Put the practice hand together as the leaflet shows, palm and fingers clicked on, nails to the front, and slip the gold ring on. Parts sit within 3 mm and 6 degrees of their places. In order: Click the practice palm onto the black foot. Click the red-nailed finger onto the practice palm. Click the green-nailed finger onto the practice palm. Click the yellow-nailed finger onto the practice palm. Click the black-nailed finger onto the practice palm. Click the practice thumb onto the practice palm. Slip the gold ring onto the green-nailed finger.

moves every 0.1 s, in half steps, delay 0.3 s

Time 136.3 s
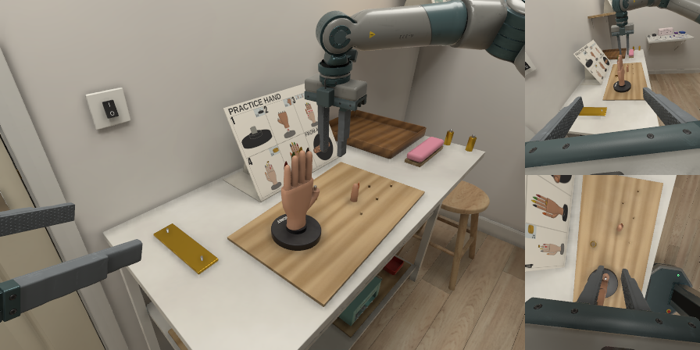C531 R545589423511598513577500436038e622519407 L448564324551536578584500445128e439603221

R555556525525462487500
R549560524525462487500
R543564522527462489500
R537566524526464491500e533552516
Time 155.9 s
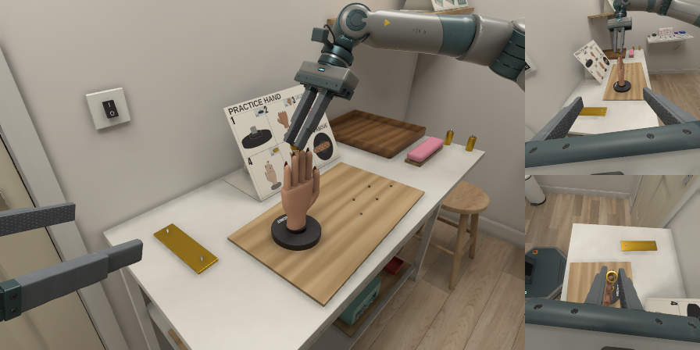C531 R514574403454582466440500580023e628529411 L448564324551536578584500445128e439603221

R500528500500500500500
R502530500
R502536498
R502544498e496514504
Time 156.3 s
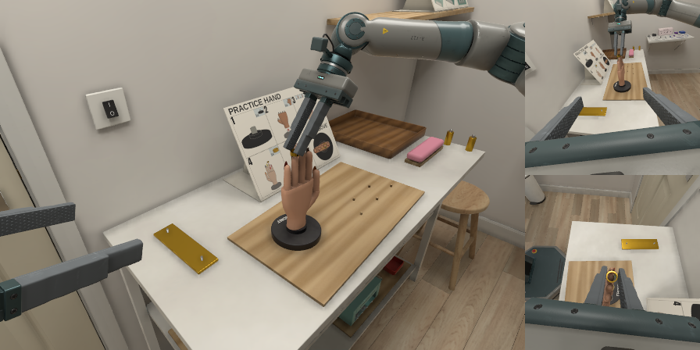C531 R514579403454582466440500580023e628532411 L448564325551536578584500445128e439603221

R502552498
R502558498
R502558500
R502552500
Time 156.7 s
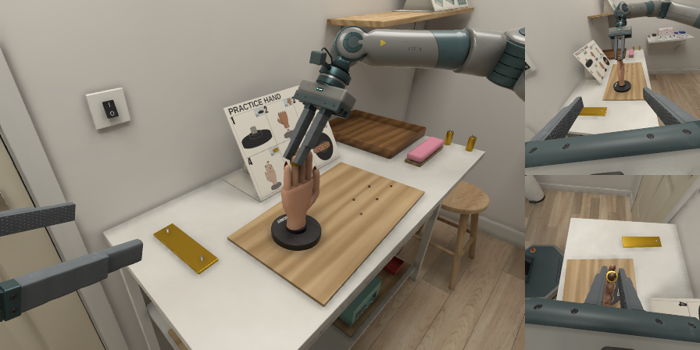C531 R514588403455582466440500580023e629534412 L448564325551536578584500445128e439603221

R502540500
R502530498
R502520500
R502508500
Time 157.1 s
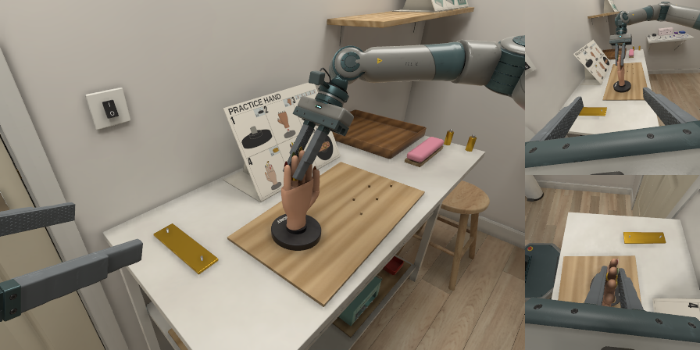C531 R514595403454582465440500580024e629538413 L448564324551536578584500445128e439603221

hold
hold
R502498500500500500510
hold
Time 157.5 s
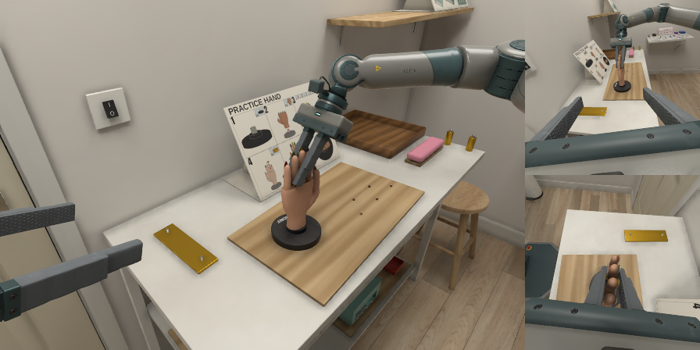C531 R514598403454582466440500580023e629540413 L448564324551536578584500445128e439603221

hold
hold
hold
hold
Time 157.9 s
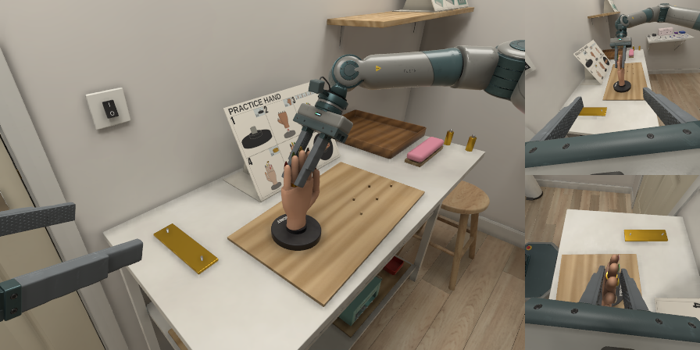C531 R514598403454582466440500580033e629540413 L448564325551536578584500445128e439603221

hold
R500498496
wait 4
R514478507
R525454517
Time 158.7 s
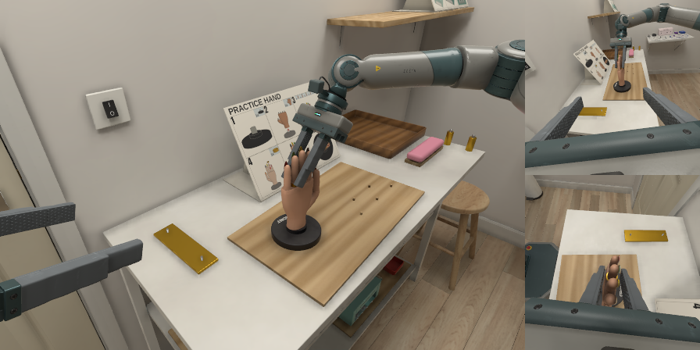C531 R513598403454582466440500580033e629539413 L448564325551536578584500445128e439603221

R541426528
R552408537500500500540e531470490
R560396541500500500540
R562388543500500500540
R562388543500500500528
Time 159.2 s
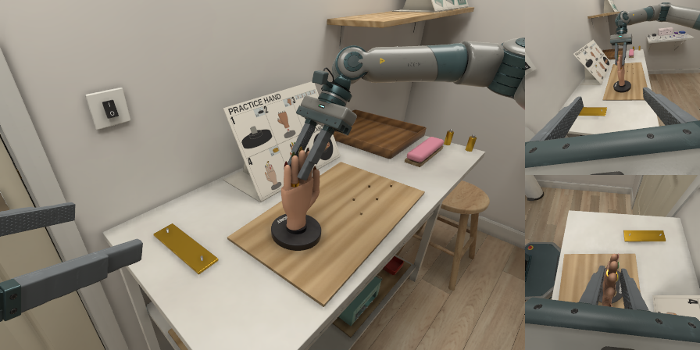C531 R519588407454582466440500580042e633537412 L448564325551536578584500445128e439603221

R560392541
R550410533
R539432524e504474492
R523460513
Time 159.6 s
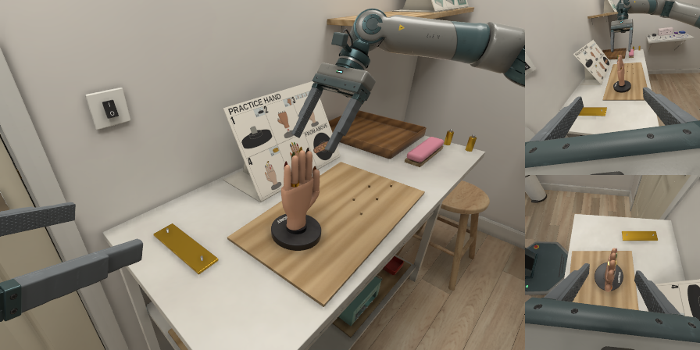C531 R527573413454582466441500580100e639532410 L448564324551536578584500445128e439603221

hold
R504494500
hold
hold
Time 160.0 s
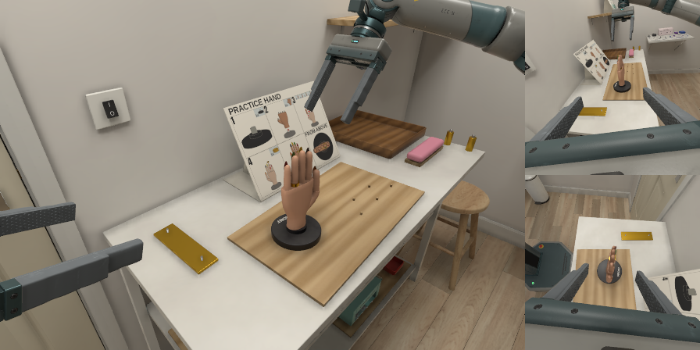C531 R533562417454582466440500580100e641529409 L448564325551536578584500445128e439603221

hold
hold
hold
hold
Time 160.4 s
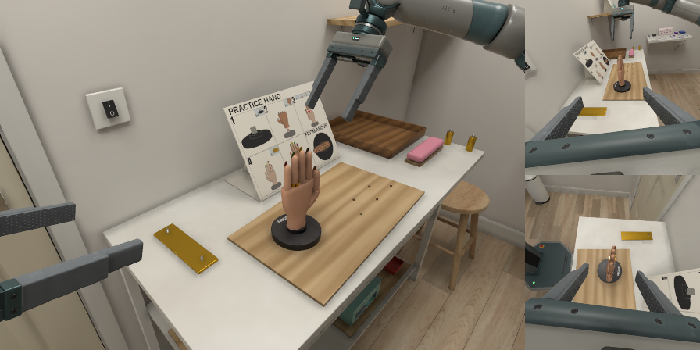C531 R534562418454582466440500580100e641529409 L448564325551536578584500445128e439603221

hold
hold
hold
hold
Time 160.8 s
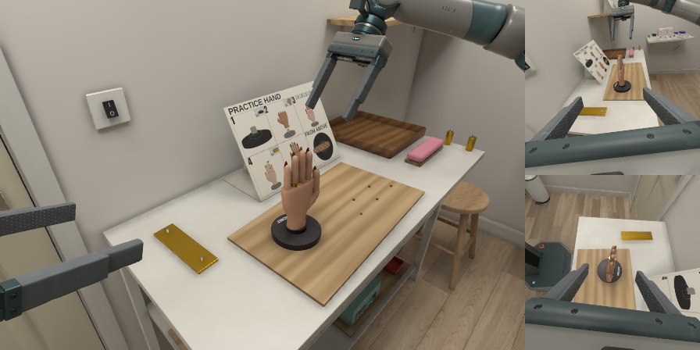C531 R534562418454582466440500580100e641529409 L448564325551536578584500445128e439603221

done
